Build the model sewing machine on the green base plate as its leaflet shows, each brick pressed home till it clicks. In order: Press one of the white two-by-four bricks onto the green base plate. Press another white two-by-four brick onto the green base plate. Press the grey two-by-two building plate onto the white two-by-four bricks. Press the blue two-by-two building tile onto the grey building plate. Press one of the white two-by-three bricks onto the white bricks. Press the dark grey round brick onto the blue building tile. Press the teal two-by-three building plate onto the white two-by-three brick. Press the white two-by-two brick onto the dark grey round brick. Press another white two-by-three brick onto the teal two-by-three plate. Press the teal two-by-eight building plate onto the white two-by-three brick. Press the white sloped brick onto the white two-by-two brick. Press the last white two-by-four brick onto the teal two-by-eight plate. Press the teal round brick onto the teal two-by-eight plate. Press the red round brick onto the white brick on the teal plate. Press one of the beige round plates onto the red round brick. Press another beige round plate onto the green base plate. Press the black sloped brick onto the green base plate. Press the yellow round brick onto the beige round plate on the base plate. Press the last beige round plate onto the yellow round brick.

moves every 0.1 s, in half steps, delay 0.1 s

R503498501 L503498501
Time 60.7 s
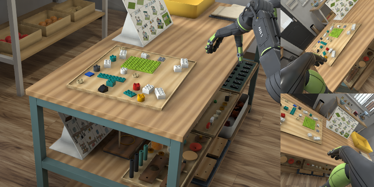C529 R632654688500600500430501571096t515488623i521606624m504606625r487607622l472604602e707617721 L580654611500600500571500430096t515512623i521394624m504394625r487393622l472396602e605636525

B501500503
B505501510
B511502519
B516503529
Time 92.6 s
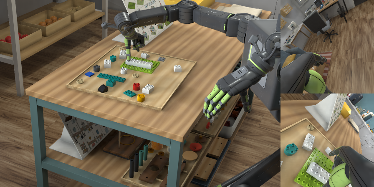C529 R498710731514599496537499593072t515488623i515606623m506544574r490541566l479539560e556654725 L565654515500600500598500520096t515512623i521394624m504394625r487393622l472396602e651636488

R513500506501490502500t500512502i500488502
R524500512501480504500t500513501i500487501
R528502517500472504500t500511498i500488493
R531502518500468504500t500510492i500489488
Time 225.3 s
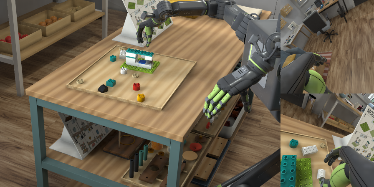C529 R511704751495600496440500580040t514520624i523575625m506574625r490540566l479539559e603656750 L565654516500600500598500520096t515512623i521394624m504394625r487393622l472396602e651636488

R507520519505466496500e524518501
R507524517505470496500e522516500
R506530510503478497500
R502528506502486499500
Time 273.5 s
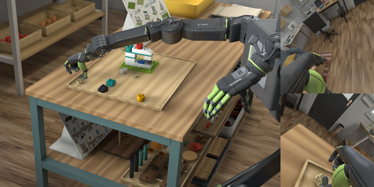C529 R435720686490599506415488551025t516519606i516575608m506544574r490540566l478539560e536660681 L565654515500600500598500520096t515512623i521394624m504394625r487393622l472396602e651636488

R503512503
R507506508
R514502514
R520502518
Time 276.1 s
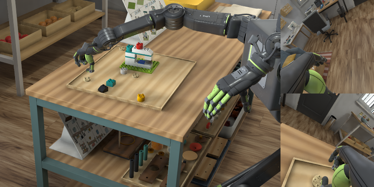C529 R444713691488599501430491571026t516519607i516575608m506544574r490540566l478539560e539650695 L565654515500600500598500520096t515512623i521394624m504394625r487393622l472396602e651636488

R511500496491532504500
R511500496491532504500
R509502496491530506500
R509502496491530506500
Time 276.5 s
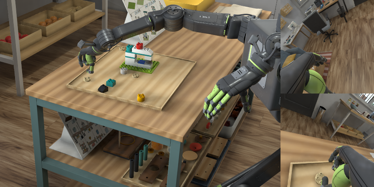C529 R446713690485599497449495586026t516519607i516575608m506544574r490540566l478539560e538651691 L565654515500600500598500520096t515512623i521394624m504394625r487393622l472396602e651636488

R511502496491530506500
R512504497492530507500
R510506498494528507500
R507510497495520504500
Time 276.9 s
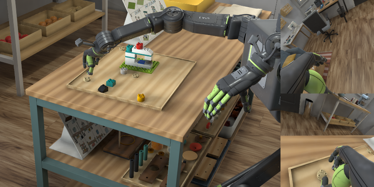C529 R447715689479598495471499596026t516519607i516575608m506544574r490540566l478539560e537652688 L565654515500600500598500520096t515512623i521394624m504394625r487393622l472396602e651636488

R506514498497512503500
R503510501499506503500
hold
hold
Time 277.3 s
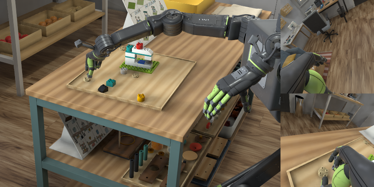C529 R448717688476597495479500598026t516519607i516575608m506544574r490540566l478539560e537654687 L565654515500600500598500520096t515512623i521394624m504394625r487393622l472396602e651636488

hold
R502504499
R500512500
R500522500
R503528501
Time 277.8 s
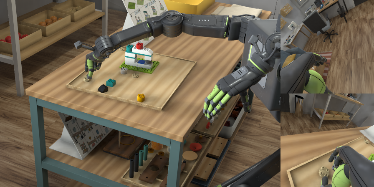C529 R447719688476597495479500598026t516519607i516575608m506544574r490540566l478539560e537655686 L565654515500600500598500520096t515512623i521394624m504394625r487393622l472396602e651636488

R503526501
R501520502
R503512501
hold
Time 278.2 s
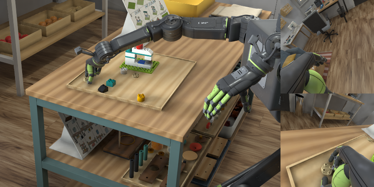C529 R448725688476597495479500598026t516519607i516575608m506544574r490540566l478539560e537658685 L565654515500600500598500520096t515512623i521394624m504394625r487393622l472396602e651636488

hold
hold
Rt502510500i502489500
Rt500502499i500497499m500500499r500500499l500500499
Rt501502499i501496499m501500500l501500500
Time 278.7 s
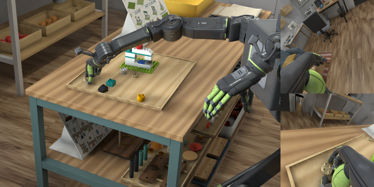C529 R448725688476597495479500598019t517523607i517570608m506544574r490540566l478539560e537658685 L565654515500600500598500520096t515512623i521394624m504394625r487393622l472396602e651636488

Rt500502500i500499500
Rt500499499i501495499m500500499r500500499l500500499
R501498502t500501500i500496500m499500500r500500501l499500500
Ri500499500
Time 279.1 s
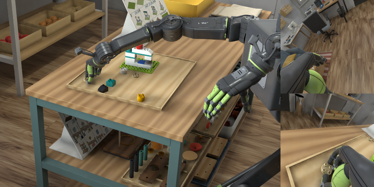C529 R448725688476597495479500598017t517523606i517567607m507544574r490540565l479539559e537658685 L565654515500600500598500520096t515512623i521394624m504394625r487393622l472396602e651636488

Rt500503500i500499500m500500499r500500499l501500499
Rt500504499i500498499m500500497r500500497l501501497
Rt501504499i501496499
Rm500500497r500500497l500500497
Rm500500497r500500497l500500498
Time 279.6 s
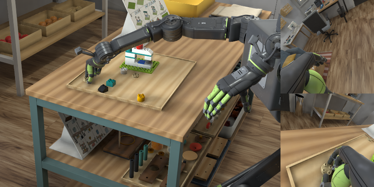C529 R448725688476597495479500598015t517525606i517567607m506543571r490540563l479540557e536658685 L565654515500600500598500520096t515512623i521394624m504394625r487393622l472396602e651636488

Rt500504499m500500497l500500498
Rm500500497r500501497l500501498
hold
R501496502
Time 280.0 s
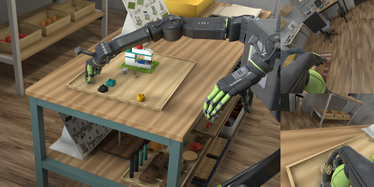C529 R448725688476597495479500598015t517525607i518567608m506544568r490540560l478540554e536658685 L565654515500600500598500520096t515512623i521394624m504394625r487393622l472396602e651636488

R501490502
R501480502i500495498m500501499r500501499
R503470501t500505498i501494498m500501498l500501499
R503464501m500501498r500501498l500501498
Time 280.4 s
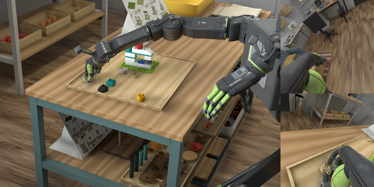C529 R448723688476597495479500598015t517525607i518567608m506544566r490541559l478541553e537657685 L564654515500600500598499520096t515512623i521394624m504394625r487393622l472396602e651636488

R501468504
R501476502m500500498r499501498
hold
hold
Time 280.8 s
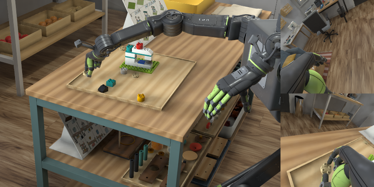C529 R448717688476597495479500598015t517526607i518567608m506545564r490542557l478542552e537653687 L565654515500600500598500520096t515512623i521394624m504394625r487393622l472396602e651636488

hold
R515476511500494500500e509470533
R531456524500488500500e519446570
R552452540500480500500
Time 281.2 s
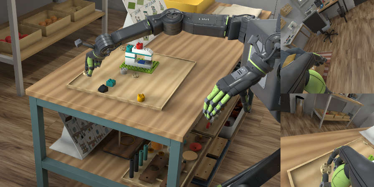C529 R448715688476597495477500597015t517526607i518567608m506545563r490543556l478542551e537651690 L564654515501600500598499520096t515512623i521394624m504394625r487393622l472396602e651636488

R566458549500470500500
R572464551500466500500
R568468548499464498500
R563470546499464498500
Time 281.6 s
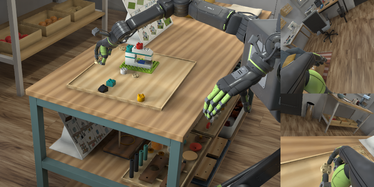C529 R462706698477597491458499591015t517526607i518567608m506545563r490543556l478542551e549640714 L565654515500600500598500520096t515512623i521394624m504394625r487393622l472396602e651637488

R562472544499464498500
R562472542500464500500
R560472543500464500500
R560472543500466500500
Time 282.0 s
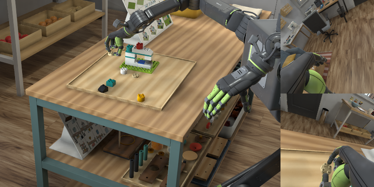C529 R475700707481597485434499576015t517526607i518567608m506545563r490543556l478542551e566640734 L565654515500600500598500520096t515512623i521394624m504394625r487393622l472396602e651636488

R560470543500466500500
R563470546500464500500
R566468549500464500500
R569472550500466500500
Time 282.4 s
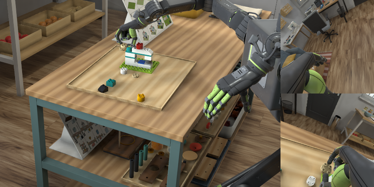C529 R489694717485597481417498555015t517526607i518567608m506545563r490543556l478542551e586647746 L565654516500600500598500520096t515512623i521394624m504394625r487393622l472396602e651636488

R569478550502470499500
R553498537501478497500
R532518522499488498500e533532502
R512518508
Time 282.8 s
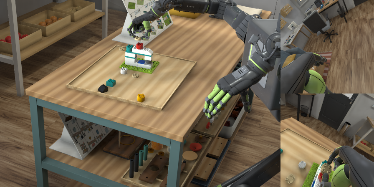C529 R504690727490597478407498536015t517526607i518567608m506545563r490543556l478542551e603658750 L565654516500600500598500520096t515512623i521394624m504394625r487393622l472396602e651636488

R501508502500498500500
hold
hold
hold
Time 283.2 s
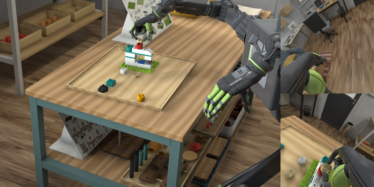C529 R505693728491597478406499534015t517526607i518567608m506545563r490543556l478542551e606660750 L565654516500600500598500520096t515512623i521394624m504394625r487393622l472396602e651636488

hold
R499498498
R497500497
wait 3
R499500498504502499500
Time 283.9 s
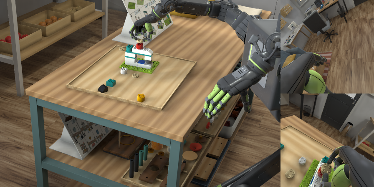C529 R505693728491597478406499534015t517526607i518567608m506545563r490543556l478542551e605660750 L565654516500600500598500520096t515512623i521394624m504394625r487393622l472396602e651636488

R499504498506502500500
R499506498
R499508498
hold
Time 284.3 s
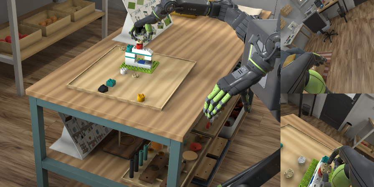C529 R505694728491598480406498534015t517526607i518567608m506545563r490543556l478542551e605660750 L565654516500600500598500520096t515512623i521394624m504394625r487393622l472396602e651636488

R500500500
hold
hold
R498500501
R498502501499500498500
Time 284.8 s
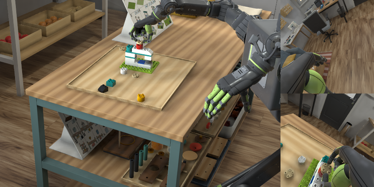C529 R505695728491598480406498534015t517526607i518567608m506545563r490543556l478542551e605660750 L565654516500600500598500520096t515512623i521394624m504394625r487393622l472396602e651636488

R499504498
R499504498
R499504498
R500506500
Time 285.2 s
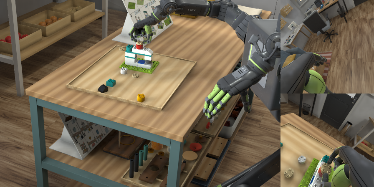C529 R505695728491598480406499534015t517526607i518567608m506545563r490543556l478542551e605659750 L565654516500600500598500520096t515512623i521394624m504394625r487393622l472396602e651636488

hold
Rt499504498l500500499
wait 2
Rt499502500i500497499
Rt500500501i500499500l500500501
Rt500498500i500502500
Rt500495501i500505500
Rt499492501i499509500m500499503r500499502l501500501
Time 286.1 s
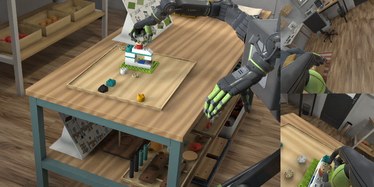C529 R505696728491598480406498534016t517525607i518567608m506545563r489543556l477542551e605659750 L565654515500600500598500520096t515512623i521394624m504394625r487393622l472396602e651636488

Rt499495500m500500506r500500504l502497503
Rt499498499i499504500m500498507r500499504l501499503
Ri499500500m500500506l501498504
R499490498m500500505r501497504l500499505
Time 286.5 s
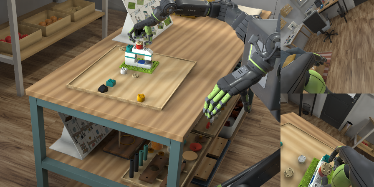C529 R505696728491598480406499534026t516519607i517576608m506544569r490542560l479540554e605659750 L565654516500600500598500520096t515512623i521394624m504394625r487393622l472396602e651636488

R499472498r501498504
R486470503m500500502r500499504l500500503
R462486513m500500501
R458504514
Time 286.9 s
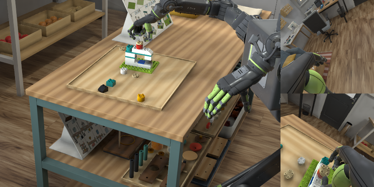C529 R504692728491598480406499534026t516519607i516575608m506544573r490540564l478539559e603658750 L565654516500600500598500520096t515512623i521394624m504394625r487393622l472396602e651636488

R479514506r500500501
R496520500
R501526497
R502528499
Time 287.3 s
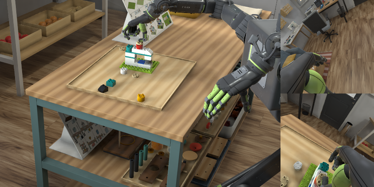C529 R498694730491598480406499534025t516519606i516575608m506544574r490540566l478539559e599655750 L565654516500600500598500520096t515512623i521394624m504394625r487393622l472396602e651636488

R501526502
R501524504504502505500
R503522503507506517500t499498501
R503508503507506517500
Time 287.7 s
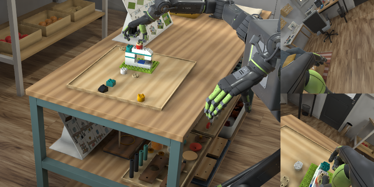C529 R498695730487597481407494535024t517520605i516575608m506544574r490540566l478539559e601656750 L565654515500600500598500520096t515512623i521394624m504394625r487393622l472396602e651636488

R503488503504502509500t498497502
R507468502499500498500
R516454496495496487500
R516462492495496483500t500500499
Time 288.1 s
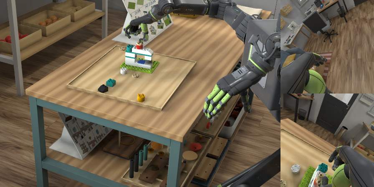C529 R499692730483597483407491537026t516518607i516575608m506544574r490540566l478539559e603657750 L565654516500600500598500520096t515512623i521394624m504394625r487393622l472396602e651636488

R509480494
R503494497499498498500t501501499
hold
hold
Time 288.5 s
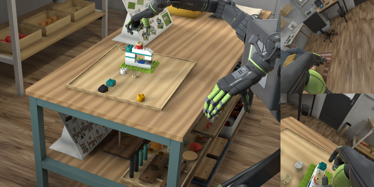C529 R502687729491598480406498534026t516518606i516575608m506544574r490540566l478539559e601656750 L565654516500600500598500520096t515512623i521394624m504394625r487393622l472396602e651636488

R490510523502504499500
R478522547504510500500
R470532566507516502500
R467538575511520500500
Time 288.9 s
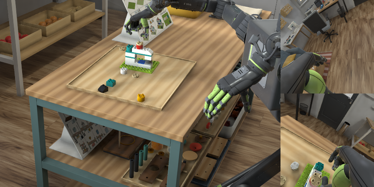C529 R499689734491598482407498538026t517519606i516575608m506544574r490540566l478539559e600655750 L565654516500600500598500520096t515512623i521394624m504394625r487393622l472396602e651636488

R465540580511522500500
R464538578513524499500
R463538581514526499500
R462540579513526499500
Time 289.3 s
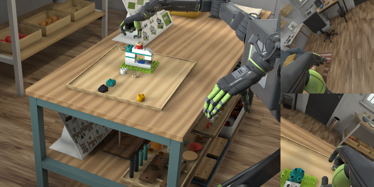C529 R492698752489599491415495552026t517519606i516575608m506544574r490540566l478539559e594652749 L565654516500600500598500520096t515512623i521394624m504394625r487393622l472396602e651636488

R464540578513526499500
R465540580513526499500
R464540578512522497500
R468540571510518498500
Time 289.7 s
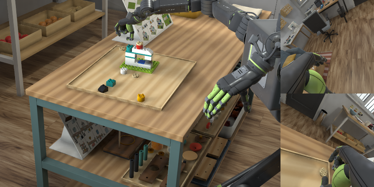C529 R484707771490599502426491567026t517519606i516575608m506544574r490540566l478539559e582649744 L565654516500600500598500520096t515512623i521394624m504394625r487393622l472396602e651636488

R475538553508514499500
R485532532504508500500
R492518514503504501500
hold
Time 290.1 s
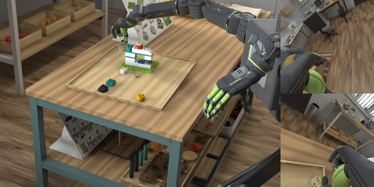C529 R478716783492599508433489573026t517519606i516575608m506544574r490540566l478539559e569652737 L565654516500600500598500520096t515512623i521394624m504394625r487393622l472396602e651636488

hold
hold
R500498500
hold
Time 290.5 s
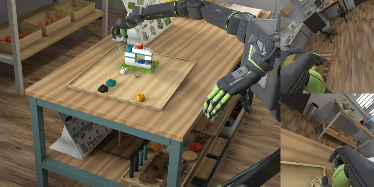C529 R478717783492599509434488574026t517519606i516575608m506544574r490540566l478539559e568652737 L565654516500600500598500520096t515512623i521394624m504394625r487393622l472396602e651636488

R501502497500502500500
R505510496500506500500
R509516494500508500500
R509518494500508500500
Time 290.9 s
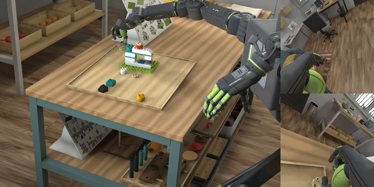C529 R478718783492599509435488575026t517519606i516575608m506544574r490540566l478539559e568653736 L565654516500600500598500520096t515512623i521394624m504394625r487393622l472396602e651636488

R507518495500506500500
R503516497
R502510493
R504502488
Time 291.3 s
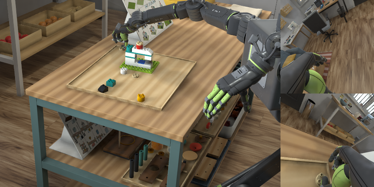C529 R480722783492599509438488578026t517519606i516575608m506544574r490540566l478539559e568654736 L565654516500600500598500520096t515512623i521394624m504394625r487393622l472396602e651636488

R507500480
R509500473
R508500471
R509500473
